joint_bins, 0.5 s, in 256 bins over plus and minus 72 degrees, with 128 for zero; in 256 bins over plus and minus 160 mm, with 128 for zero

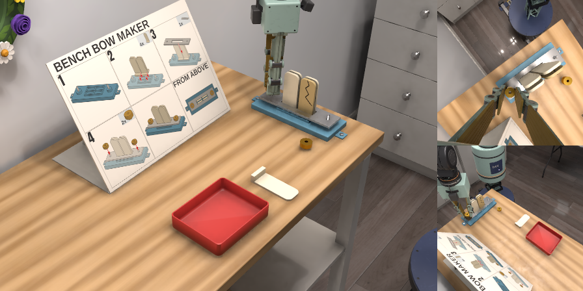R joints 38 36 114 -1 30 -11, 580 -426 70, 0 -1 -100, 44 90 0, 29. Torso joints 121. Base. Camera 1419 653 881, -43 -68 -60, -85 53 1

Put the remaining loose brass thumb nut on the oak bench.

128 126 127 128 131 137 28 128 128 128 128
